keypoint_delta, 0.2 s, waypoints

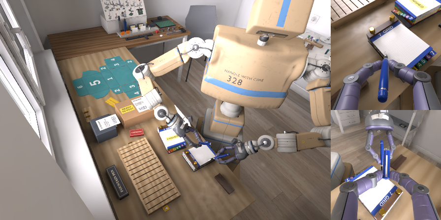R 214 763 523, 80 49 -33, -32 -11 -94, 6, tips 0 -11 145, 0 12 146. L 318 839 493, -72 69 7, 11 2 99, 5, tips 0 10 145, 0 -11 146. Base. Camera 914, 5 72 69, 100 -7 0

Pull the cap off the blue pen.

R500500500497500494501501506t500527484i500462475 L496500500500499496501500507t500473484i500540473 B500500500
